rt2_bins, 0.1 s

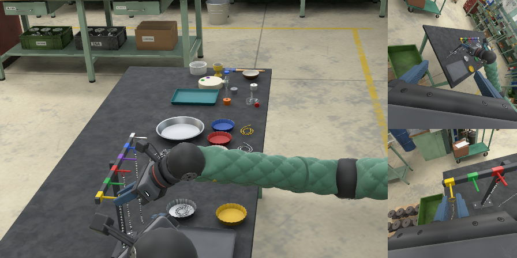R 883 186 294, 69 45 -56, 55 -83 0, 19. L 554 399 471, 78 -32 -54, -10 -91 39, 110. Camera 0 780 1050, 63 -61 -48, -72 -69 -5

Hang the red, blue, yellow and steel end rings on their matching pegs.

0 132 131 128 128 128 128 224 128 128 128 128 128 128 0
